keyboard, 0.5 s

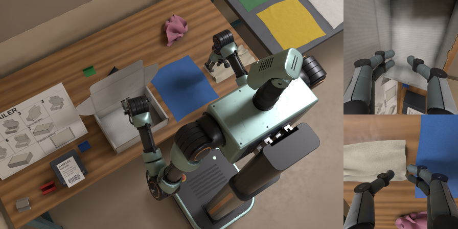R 309 1601 906, 2 100 0, -84 2 -54, 25, tips 0 -22 146, 12 21 146, -12 21 147. L -93 1528 626, -18 94 29, 50 34 -80, 24, tips 0 21 146, 12 -20 147, -12 -20 147. Base. Camera 2476, 6 93 37, 100 -6 0

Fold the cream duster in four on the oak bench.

R> a2 f44 i2 l2 x1 L> x1
